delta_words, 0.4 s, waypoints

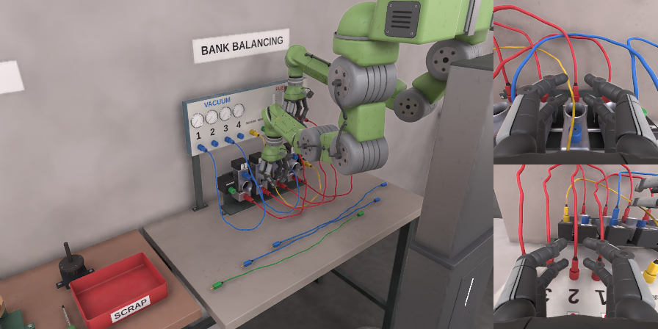R 182 511 1457, 1 100 -1, -76 0 -66, 23, tips 18 -20 147, 18 19 146, -18 19 146, -18 -20 146. L 87 674 1256, 1 100 -1, -82 0 -57, 24, tips 19 20 146, 18 -20 147, -18 -20 147, -18 20 147. Base. Camera 1590, -1 43 90, 100 3 0

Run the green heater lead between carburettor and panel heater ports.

R right 1 up 1 near 1 tipaway 0 close 1t499499500i500500500m500500500r500500500 L right 1 up 1 near 1 close 1t500500500i500500500m500501500r500500500 B433500500
